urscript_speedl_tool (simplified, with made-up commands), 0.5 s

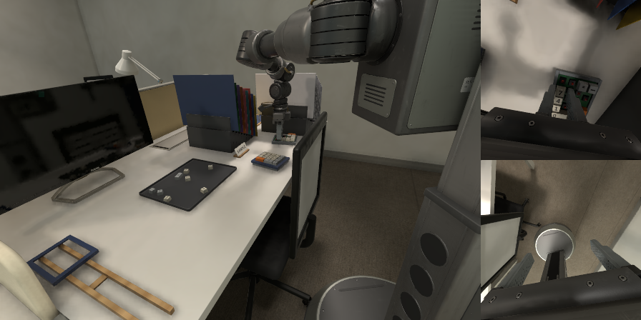R 589 151 834, 0 100 0, 100 0 7, 110. L 159 394 1054, -1 100 0, 29 0 96, 23. Camera 1184, -3 43 90, 100 6 0

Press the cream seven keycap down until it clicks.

right: speedl(in_tool([0.000, 0.000, 0.000, 0.00, 0.00, 0.00]), a=5)
right: rq_move(0)
left: speedl(in_tool([0.001, 0.000, -0.006, 0.00, 0.00, 0.00]), a=5)
left: rq_move(238)
